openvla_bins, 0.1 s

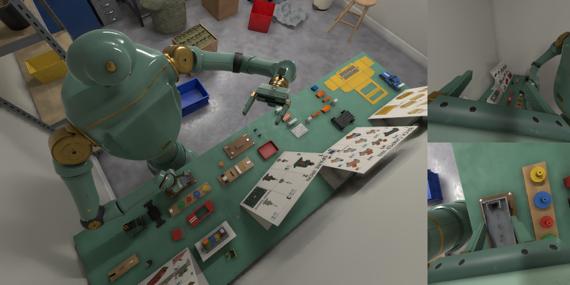R -176 209 1044, 24 19 95, 57 76 -30, 53. L 163 -91 658, -51 82 -27, -80 -34 49, 110. Base. Camera 1092, 2 -38 -93

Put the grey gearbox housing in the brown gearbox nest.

128 129 129 128 128 128 93 128 128 128 128 128 128 255 128 128 128
